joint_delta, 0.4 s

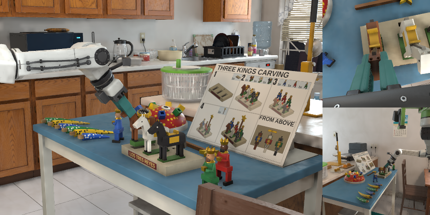R joints 37 59 -96 103 -124 54 5, 760 282 147, 27 56 -79, 90 -44 -1, 16. Torso joints 589. Base. Camera 1445 -720 403, -48 85 -20, 87 49 0

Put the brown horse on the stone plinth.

R502493492491495490494484 B500500500
